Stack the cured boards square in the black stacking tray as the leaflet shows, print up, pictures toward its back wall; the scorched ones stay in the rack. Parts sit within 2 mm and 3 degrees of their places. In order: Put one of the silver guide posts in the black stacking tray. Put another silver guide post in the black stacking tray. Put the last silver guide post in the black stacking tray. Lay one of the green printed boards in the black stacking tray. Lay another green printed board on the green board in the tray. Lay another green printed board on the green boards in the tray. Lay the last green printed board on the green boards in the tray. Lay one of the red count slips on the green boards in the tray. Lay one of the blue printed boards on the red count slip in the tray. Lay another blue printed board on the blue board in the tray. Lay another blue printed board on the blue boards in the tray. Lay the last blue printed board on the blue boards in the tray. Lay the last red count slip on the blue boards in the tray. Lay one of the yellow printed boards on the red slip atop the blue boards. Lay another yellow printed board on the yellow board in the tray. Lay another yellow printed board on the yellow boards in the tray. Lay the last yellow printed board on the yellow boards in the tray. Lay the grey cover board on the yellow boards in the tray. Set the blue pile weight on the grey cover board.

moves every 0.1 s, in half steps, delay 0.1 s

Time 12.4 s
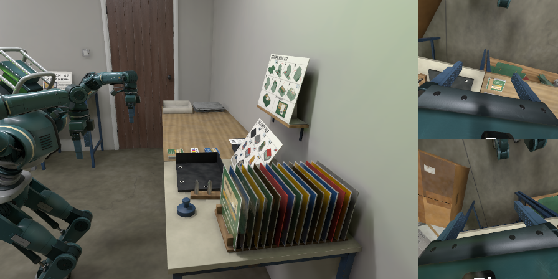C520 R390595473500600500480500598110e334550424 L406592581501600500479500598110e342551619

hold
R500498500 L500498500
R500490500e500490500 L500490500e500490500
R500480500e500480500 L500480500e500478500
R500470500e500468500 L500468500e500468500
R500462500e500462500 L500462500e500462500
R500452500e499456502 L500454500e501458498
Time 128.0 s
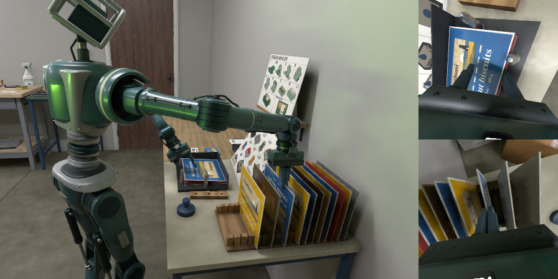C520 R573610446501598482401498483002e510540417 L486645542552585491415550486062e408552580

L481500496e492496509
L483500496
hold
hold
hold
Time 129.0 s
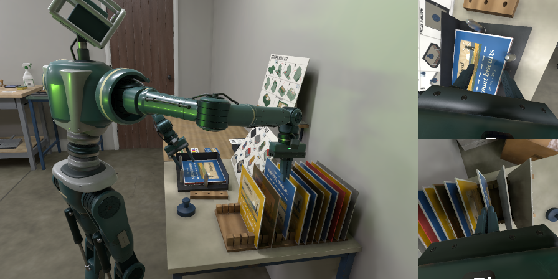C520 R573600446501599484402498483002e509539416 L483634541552585491415551486061e406546583

R501382527555504509500 L485380511491508496500e461406529
R497374539572504511500 L469378517487510491500e439408536
R496372548583504514500 L459378520484512489500e421410537
R495370553591502517500 L455380522482514490500e410420535
R494374554589500515500 L455380522484514489500
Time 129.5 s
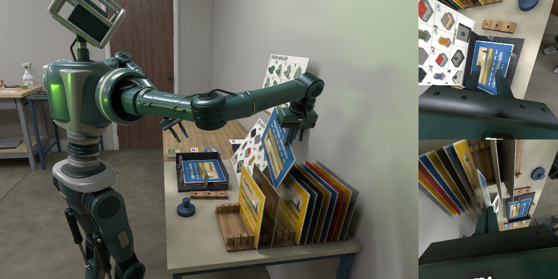C520 R573569455491591541401498484002e507537413 L477602545556580478417555487032e394521591

R488406560568488508500 L455380522486516485500
R477452569536472498500 L452382523488518479500
R466508584496450485500 L449382528491518474500
R459550591466436472500 L447384531494520469500
R455568593455428464500 L446384533499522463500
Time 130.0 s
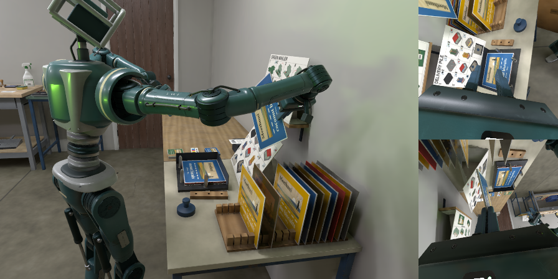C520 R567556473475573564409505459002e510535417 L464571551565566462426567493032e365516601

R454566587456426462500 L443386533503522461500e384550510
R451556585460426463500 L439390536511524456500e392544498
R446548584466426462500e518488551 L434394539520524450500
R440538587473422462500e515488549 L432402543528524446500
R431528589479420464500e514488551 L434410542532522447500
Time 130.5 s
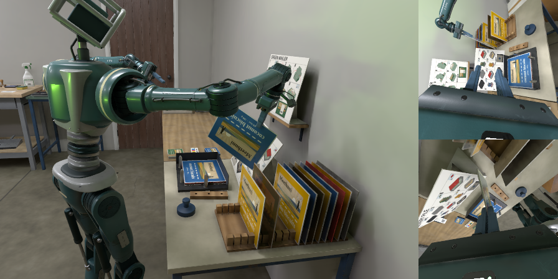C520 R554571496481597514458504409002e516533432 L448542561577543453458590514032e336527602

R428524589480418466500e512490557 L450434533527516458500
R427522591482418466500e512490567 L468458522517510473500
R429520592484418467500e509488572 L485480511507506486500
R429520592484416470500e505488577 L497494505503502495500
R426522592484412470500e502492582 L500500500
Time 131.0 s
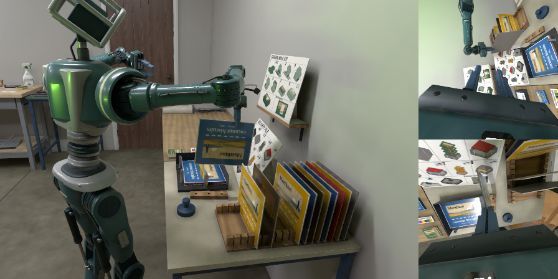C520 R536577520513599492531489405002e519530447 L438529566582530450486593533032e321534598

R422522592488412472500e497494581
R419522592489412473500e493494580
R418522594491410474500e489494580
R415522594492408477500e484494579
R415524594490410479500
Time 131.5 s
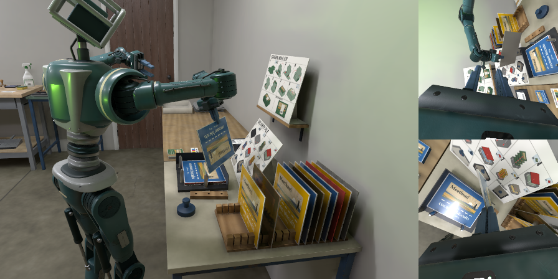C520 R515583544541591504583465457002e518528469 L438529566582530451486593533032e322534598

R420528588490416479500
R429534578492426480500
R455542547496456488500
R483546517498482496500 L500500500
R499532502
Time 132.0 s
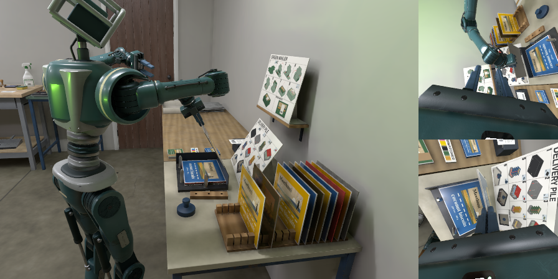C520 R498592562546585525585450513002e513530486 L438529566582530451486593533032e322534598

hold
hold
hold
hold
hold
hold
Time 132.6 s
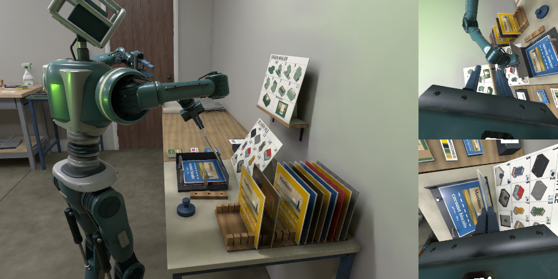C520 R499595562546585525586450513002e513532487 L438529566582530451486593533032e321534598

R502510501
R502526501501500498500
R503550502
R507562505
R507554507502498501500
R508536510e498514506
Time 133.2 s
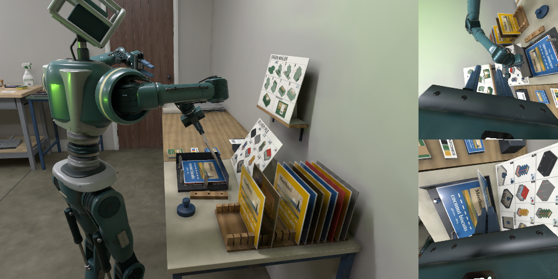C520 R500604563546585525585450513002e512536488 L438529566582530451486593533032e321534598

R508520510500500500500
R508512510
R504508508
R504506505500500500522
R501502503
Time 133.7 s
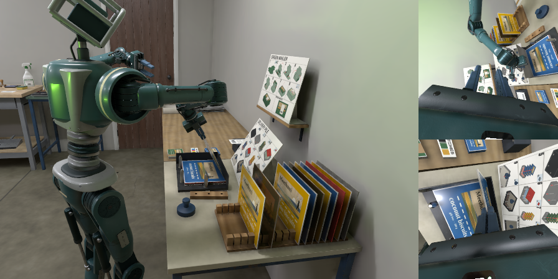C520 R501610565546585526586450513002e512539490 L438529566582530451486593533032e321534598

hold
hold
hold
hold
R498504499500500500513
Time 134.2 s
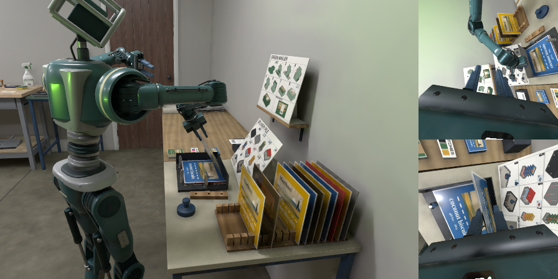C520 R501610566546585526586450513024e512539490 L438529566582530451486593533032e321534598

R482518495
R464534492500500500524
R456544489
R458546490500500500518
R464550489
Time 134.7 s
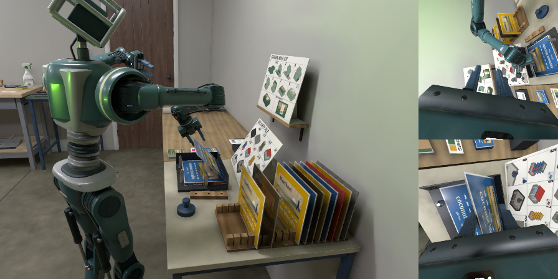C520 R494617564546585526586450513053e510543492 L438529566582530451486593533032e321534598

R469552493500500500504
R473554493
R474556492
R477554494e484530516
R481552496e484526516
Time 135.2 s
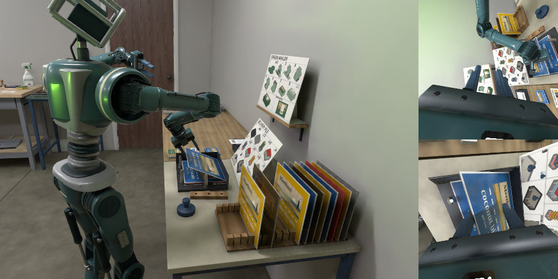C520 R487631562546585526586450513061e506552496 L438529566582530451486593533032e321534598

R485548497
R487544498
R491536499
R494528498
R491514499
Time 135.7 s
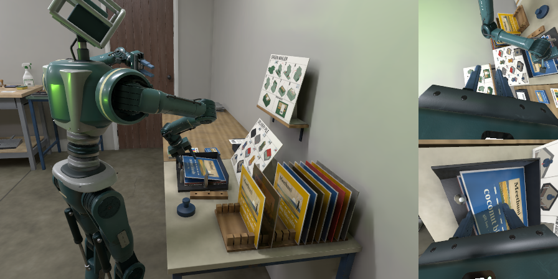C520 R483643562546585526585450513061e503559499 L438529566582530451486593533032e322534598

R485504497
R482500497
R481500496
R487500498
hold
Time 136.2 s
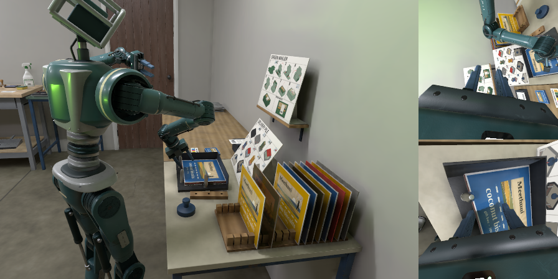C520 R480644561546585526586450513061e501561500 L438529566582530451486593533032e322534598

hold
hold
R503482499
R506460502
R510426502
R516406494499504504460
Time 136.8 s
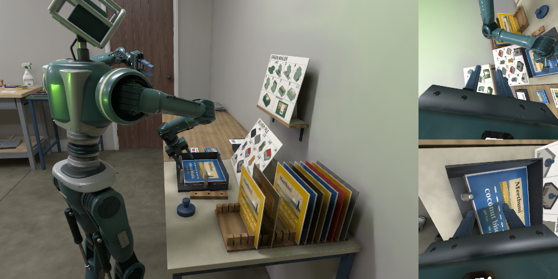C520 R480640561546585526586450513061e502559500 L438529566582530451486593533032e322534598

R523416467497518522460
R527448433493536541460
R528480403491552559466e558486382
R529496384487560571500e551494360
R527502377485564577500
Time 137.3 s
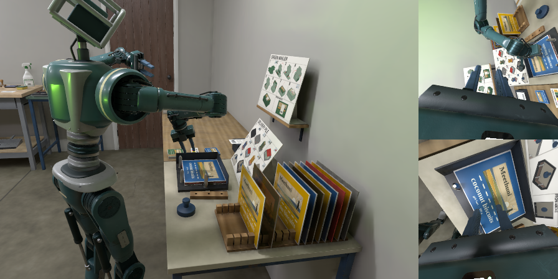C520 R485623549526595515596474494031e514549483 L438529566582530451486593533032e322534598

R525500379488566577500
R523494379490572574500
R522488381492576568500
R519478382495580560500
R518472383496584551500
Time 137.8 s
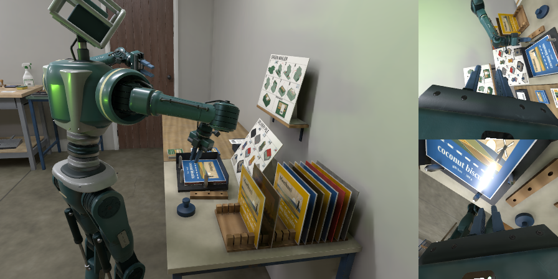C520 R492622518466594509572532439015e518549441 L438529566582530451486593533032e322534598

R515466384495586545500
R515464387496584541500
R526460389498568530500
R538456392497542518500
R553450403500502500500e439474441
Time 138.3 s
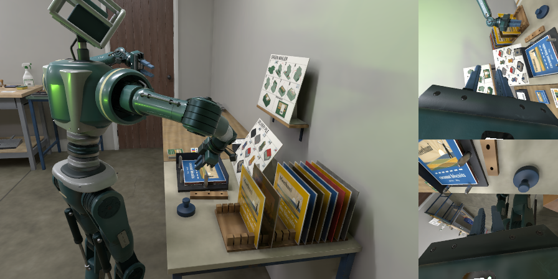C520 R496613488450577540499546411015e500538403 L438529566582530450486593533032e322534598

R567446410501466484500
R581444418503436468500
R591442422502420458500
R597438424502410455500
R600436423500408454500
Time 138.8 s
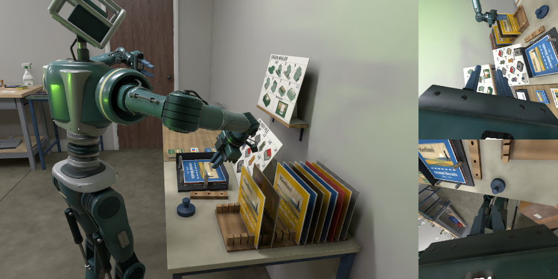C520 R514599465454584528533545417015e491534395 L438529566582530451486593533032e322534598

R601438424501408452500
R602438427503410453500e503506502
R599436430502412455500e502506501
R595440437501418457500e498508496
R572454452498438467500
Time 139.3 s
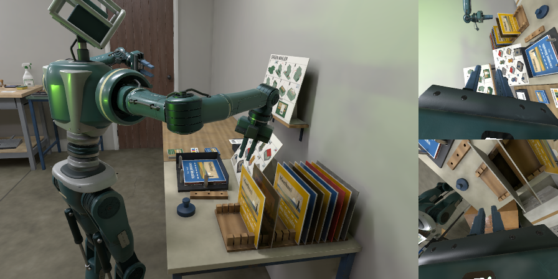C520 R540582445481598503594519472015e492535396 L438529566582530451486593533032e322534598

R548470470499458477500
R525486485498478489500
R511494495
hold
hold
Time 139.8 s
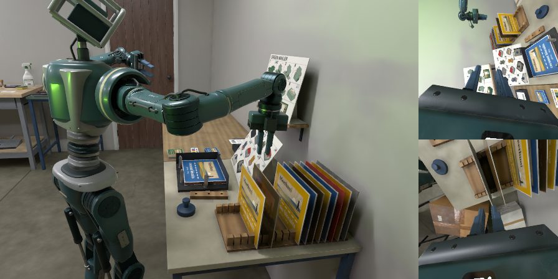C520 R550575438498600500600502505015e491535395 L438529566582530451486593533032e321534598

B500500501
B502499511
B504498528
B506497543
B506497544
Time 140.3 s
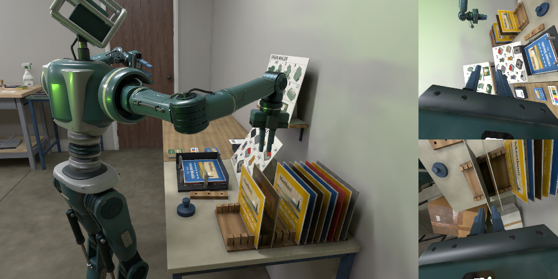C520 R554575446498600500600502509015e495535399 L435529569584530455484593533032e318534596

B505498533
hold
hold
hold
hold
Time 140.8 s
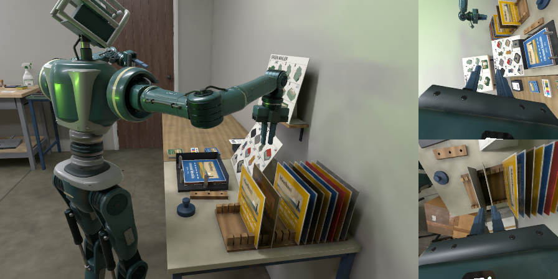C520 R557575460498600499599502517015e504535410 L430529573587530461482593531032e310534590

hold
R527512499
R559524499
R590536499
R608544499
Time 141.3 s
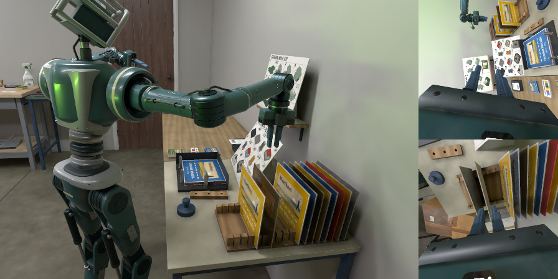C520 R565578460498600500599502517015e506535413 L429529573587530461482593531032e310534590

R610548499
R602548500
R573556500
R539568500
R514554497
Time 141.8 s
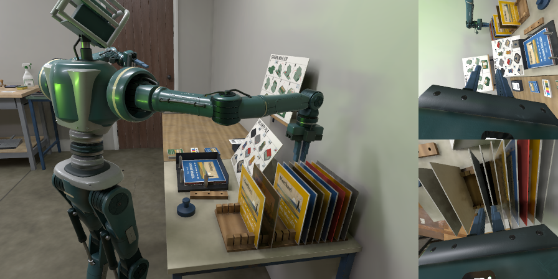C520 R589592460497600500599503517015e519539433 L430529573587530461482593531032e310534590

R504526498
hold
hold
hold
R503526499
R506550499
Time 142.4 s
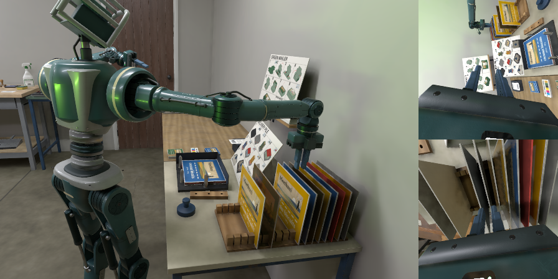C520 R589597460498600500599502517015e520541435 L430529573587530461482593531032e310534590

R504558501
R502548501
R500532500
R500520500
R500510500
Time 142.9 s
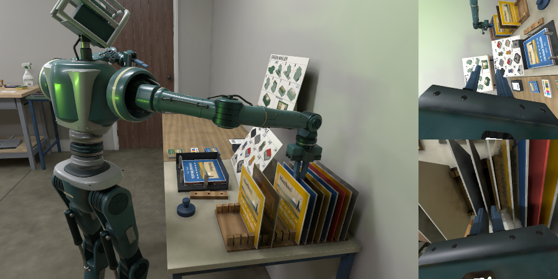C520 R590609459498600499599502517015e520543437 L430529573587530461482593531032e310534590

hold
hold
R500500500500498500485
hold
R500500500500500500500
